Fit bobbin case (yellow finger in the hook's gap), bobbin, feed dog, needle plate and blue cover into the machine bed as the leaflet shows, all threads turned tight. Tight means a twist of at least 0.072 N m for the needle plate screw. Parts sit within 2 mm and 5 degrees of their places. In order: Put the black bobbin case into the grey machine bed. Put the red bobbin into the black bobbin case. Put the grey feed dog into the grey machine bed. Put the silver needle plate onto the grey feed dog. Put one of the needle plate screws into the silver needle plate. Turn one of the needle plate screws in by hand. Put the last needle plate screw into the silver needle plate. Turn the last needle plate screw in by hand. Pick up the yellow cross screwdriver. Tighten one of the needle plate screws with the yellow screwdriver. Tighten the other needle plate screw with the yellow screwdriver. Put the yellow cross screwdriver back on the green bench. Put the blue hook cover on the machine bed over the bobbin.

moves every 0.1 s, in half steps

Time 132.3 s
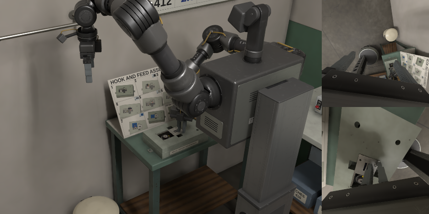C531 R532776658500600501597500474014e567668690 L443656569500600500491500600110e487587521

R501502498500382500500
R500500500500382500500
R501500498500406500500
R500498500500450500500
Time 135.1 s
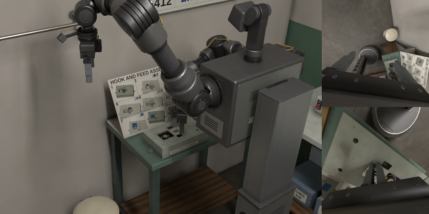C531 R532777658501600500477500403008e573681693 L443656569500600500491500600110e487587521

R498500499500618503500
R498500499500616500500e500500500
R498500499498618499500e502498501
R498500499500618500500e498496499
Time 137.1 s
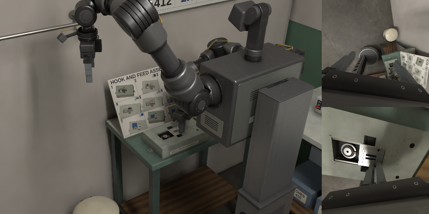C531 R532777658500600500551500586008e574684694 L443656569500600500491500600110e486586521

hold
hold
R500500500
R502500501500492500500
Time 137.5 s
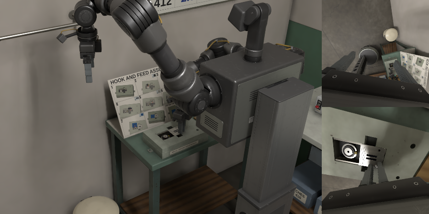C531 R532777658500600500550500586014e574684694 L443656569500600500491500600110e486586521

R503500500500454500500
R503500500502412501500e488474496
R500498500502388501500
R500498500500382500500
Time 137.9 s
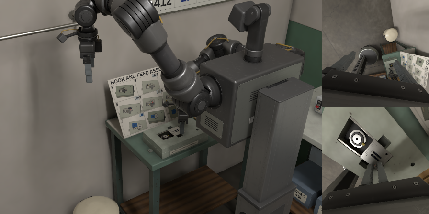C531 R532777658500600500491500600014e573680693 L443656569500600500491500600110e487587521

R500500500501384498500
R500500500500384500500e487466493
R500500500500382500500
R500498500500384500500
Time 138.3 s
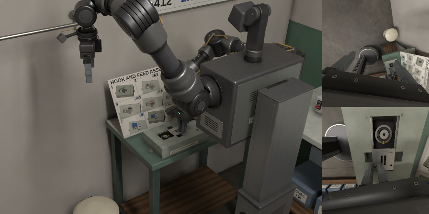C531 R532777658500600500421500562014e570674692 L443656569500600500491500600110e487587521

R500500500500384500500
R500500500500382500500e487470488
R502500501500382500500e490476490
R500498500500384500500e493488495 Le497500498
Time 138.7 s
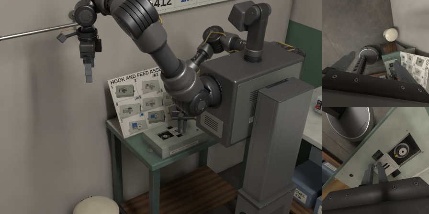C531 R532777658500600500401500484014e568669690 L443656569500600500491500600110e486586521

R500500500500384500500e502504501
R502500501502382501500
R502500501500382500500e503502502 Le503500500
R500498500500382500500
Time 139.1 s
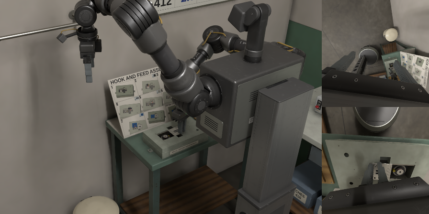C531 R532777658500600500445500417014e568669690 L443656569500600500491500600110e487587521

R501500498500384500500e502504501
R500500500502384501500
R500500500500382500500e502504501
R499498502500388500500
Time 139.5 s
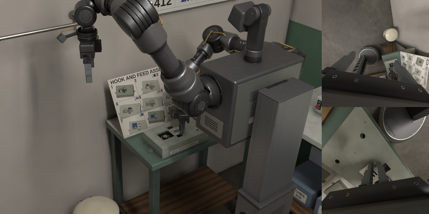C531 R532777658500600501513501401014e567668689 L443656569500600500491500600110e487587521

R500500500500428500500
R502500501500470500500
hold
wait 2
R500500500500502500495
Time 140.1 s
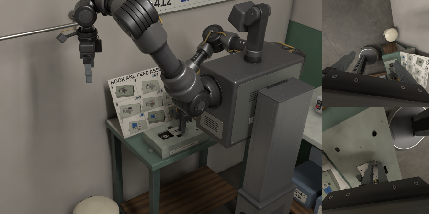C531 R532777658500600500544500410014e567667689 L443656569500600500491500600110e487587521

hold
R501500498500500500500
R501500498500500500497
hold
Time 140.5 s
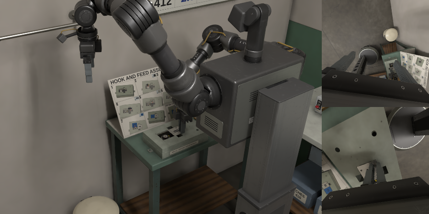C531 R532777658500600500544500410008e567667689 L443656569500600500491500600110e487587521

hold
R501500498500524500500
R500500500500568500500
R500500500500602500500
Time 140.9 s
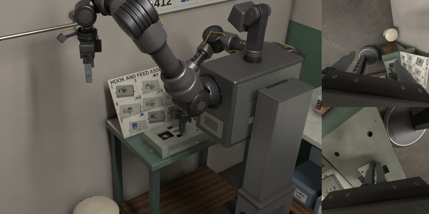C531 R532777658500600501525500403008e568669690 L443656569500600500491500600110e487587521

R501500498499614502500
R501500498499618502500
R501500498500616500500
R501500498498618499500
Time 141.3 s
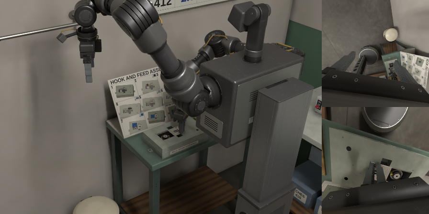C531 R532777658500600501447500415008e571676692 L443656570500600500491500600110e487587521

R501500498499618502500
R500500497499618502500
R500500497500618500500e509526501
R500500497498616499500e501508498
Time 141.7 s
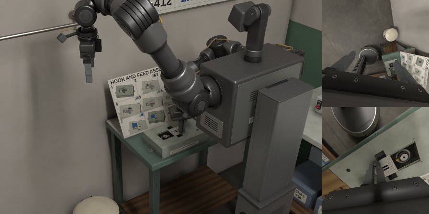C531 R532777658500600501402500482008e573682693 L443656570500600500491500600110e486587521

R500500497499616502500e500500500
R500500497499616502500e500502500
R500500497499618502500e498502499
R500500497497616500500
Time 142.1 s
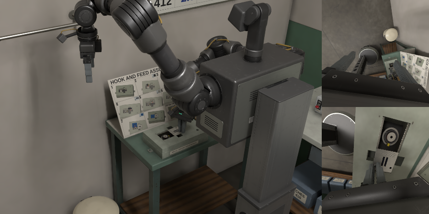C531 R532777658500600501419499559008e573682694 L443656569500600500491500600110e486587521

R498500499497616500500e497500498
R498500499498616499500
R498500499500616500500e495496497
R498500499500616500500e498500499
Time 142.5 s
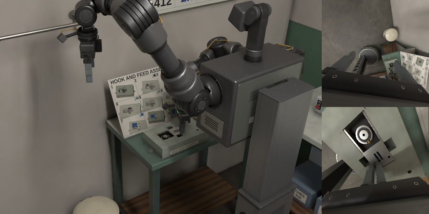C531 R532777658500600500478500598008e573683693 L443656569500600500491500600110e486587521

R500500500499616502500
R501500498499592502500
R501500498500548500500
hold
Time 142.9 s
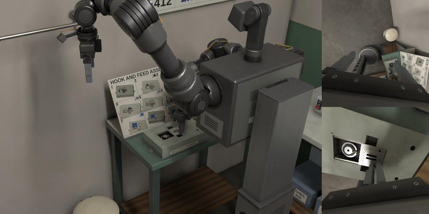C531 R532777658500600500546500589008e574685694 L443656570500600500491500600110e486587521

hold
hold
R501500498499500502506
hold
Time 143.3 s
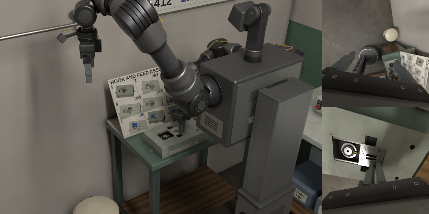C531 R532777658500600501548499588008e574685694 L443656569500600500491500600110e486587521

hold
hold
hold
hold
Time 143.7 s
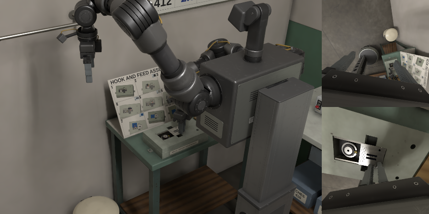C531 R532777658500600500548500588014e575685694 L443656569500600500491500600110e486587521

R500492500
R500482500e496478502
R503468502500498500500e495456507
R507458507500494500516e495446507
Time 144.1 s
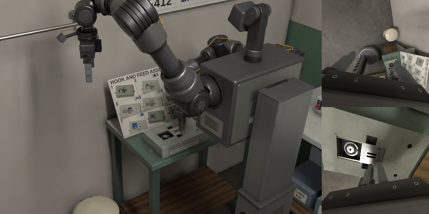C531 R532772658499600500547500588014e574681694 L443656569500600500491500600110e486587521

R518458520501484498500e513448519
R532466535500472500500e530456531
R553482557498456499500e555470547 Le503502502
R568492573498444499500
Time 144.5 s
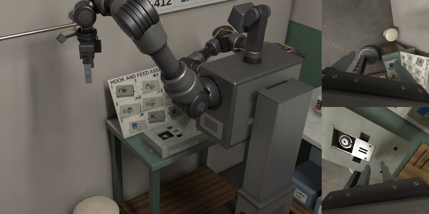C531 R540766667500600500525500597030e580672700 L443656569500600500491500600110e487587522

R575502584500436500500
R580508584500434500500
R579508586501432498500
R577506585501432498500e589478537
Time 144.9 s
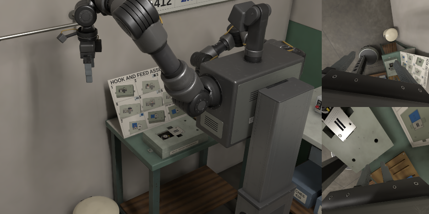C531 R556768684500600500479500598030e598669711 L443656569500600500491500600110e487587521

R577508585500432500500e590480532
R580508587500430500500e594480530
R579508586500432500500
R579506589500432500500
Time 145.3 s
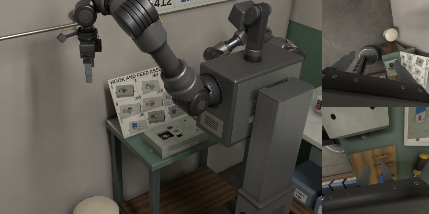C531 R572769702500600500436500577030e617665717 L443656569500600500491500600110e486586521

R579506586500432500500e594500513
R577506585500430500500e592506509
R577508585503430500500
R579508586503432500500e579508500 Le500498500
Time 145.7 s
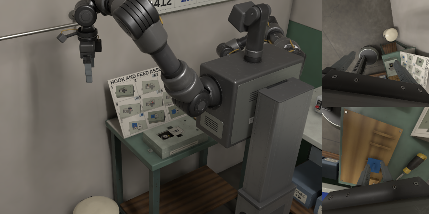C531 R586770717500600500410500544030e635665719 L443656569500600500491500600110e487587521

R579508586500432500500e573510498
R578508583500432500500e567514496
R569508576500438500500e549508493
R559512565503448500500
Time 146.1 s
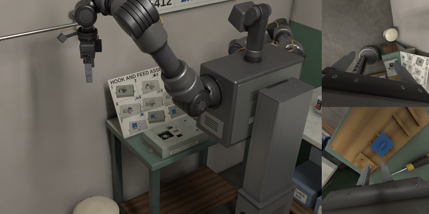C531 R602773735500600499400500494030e649668718 L443656569500600500491500600110e487587521

R542516547503462500500
R526516529500476500500
R512514514500488500500
R504510505
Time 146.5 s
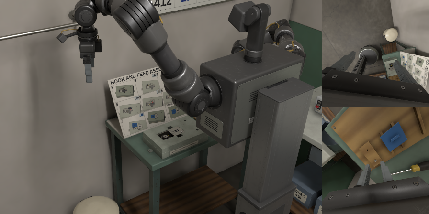C531 R608776741500600500402500479030e651669718 L443656569500600500491500600110e487587521

hold
hold
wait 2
R500508500500500500488
R500518500
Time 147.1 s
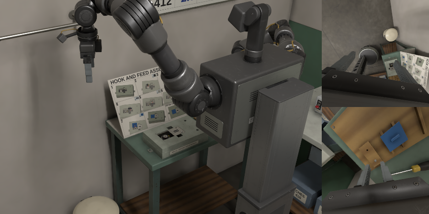C531 R608776741500600500402500479030e651670718 L443656569500600500491500600110e487587521

R500530500
R499536502
R500536500
R500528500
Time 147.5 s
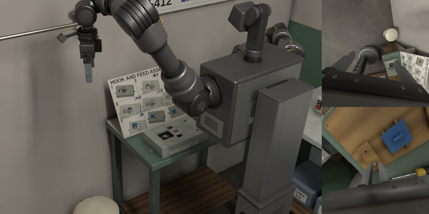C531 R607783741500600500402500479018e649674718 L443656569500600500491500600110e487587521

R500518500
R500510500
R500504500
hold
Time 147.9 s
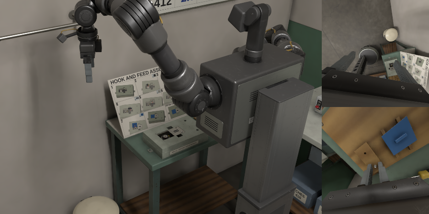C531 R607786741500600500402500479018e648676718 L443656569500600500491500600110e487587521

hold
hold
R500500500500500500496
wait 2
R500500500500500500496
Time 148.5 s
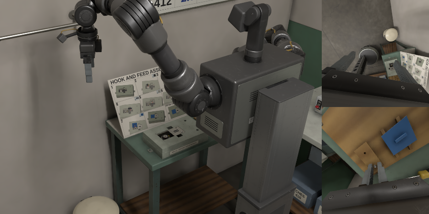C531 R607786741500600500402500479014e648676718 L443656569500600500491500600110e487587521

hold
R501500498500500500497
hold
hold
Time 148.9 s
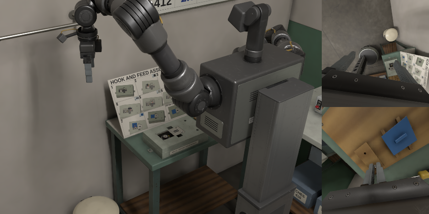C531 R607786741500600500402500479008e648676718 L443656569500600500491500600110e487587521

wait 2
R500492500
R500482500
R497470498500498500500
R492460494500494500500
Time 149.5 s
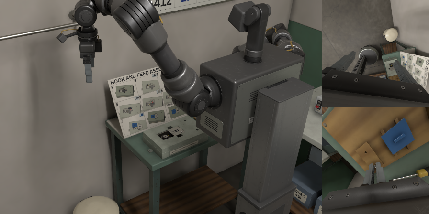C531 R607783741500600500402500479008e649674718 L443656569500600500491500600110e487587521

R480456483500486500500
R468458470500476500500
R448470453500462500500
R431480438500450500500
